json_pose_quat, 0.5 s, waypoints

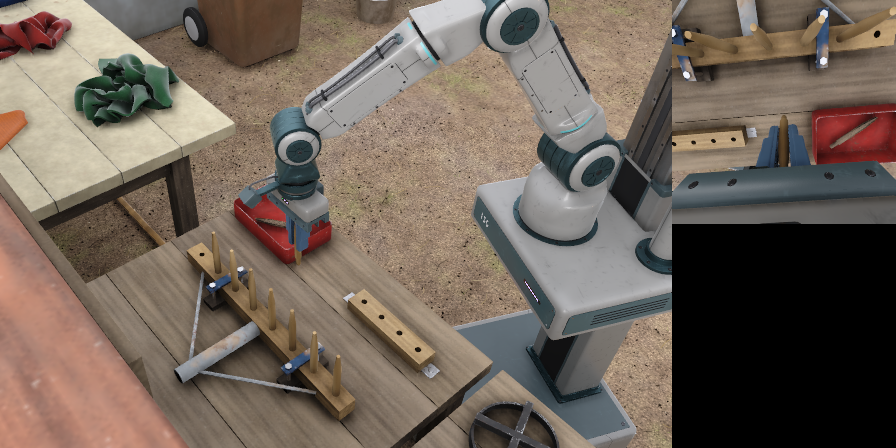R 582 -8 130, -2 0 -100, 40 -92 -1, 11. Camera 785 788 963, -23 -68 -69, -96 29 4
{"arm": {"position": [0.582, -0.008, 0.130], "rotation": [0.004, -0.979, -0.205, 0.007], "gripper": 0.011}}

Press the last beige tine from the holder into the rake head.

{"arm": {"position": [0.694, -0.105, 0.128], "rotation": [0.003, -0.979, -0.205, 0.004], "gripper": 0.000}}
